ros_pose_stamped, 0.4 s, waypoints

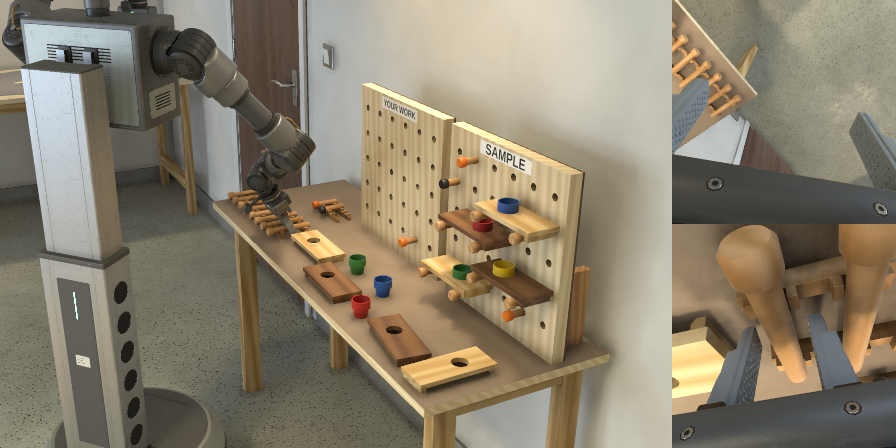R 480 -320 27, 33 -29 -90, 67 75 0, 37. L 373 106 588, 0 0 -100, 0 100 0, 110. Base. Camera -1809 -1429 1076, 86 35 -38, 38 -92 -1
right_pose: {position: {x: 0.4800, y: -0.3198, z: 0.0271}, orientation: {x: 0.347, y: 0.910, z: -0.081, w: 0.211}}
right_gripper: {position: 0.0375}
left_pose: {position: {x: 0.3729, y: 0.1058, z: 0.5881}, orientation: {x: -0.001, y: 1.000, z: 0.000, w: 0.000}}
left_gripper: {position: 0.1100}
base: {forward: 0.0000, left: 0.0000, turn_left: 0.000}

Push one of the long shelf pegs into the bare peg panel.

right_pose: {position: {x: 0.4812, y: -0.3208, z: 0.0220}, orientation: {x: 0.347, y: 0.910, z: -0.079, w: 0.213}}
right_gripper: {position: 0.0004}
left_pose: {position: {x: 0.3726, y: 0.1061, z: 0.5881}, orientation: {x: -0.001, y: 1.000, z: 0.000, w: 0.000}}
base: {forward: -0.0002, left: 0.0000, turn_left: 0.000}
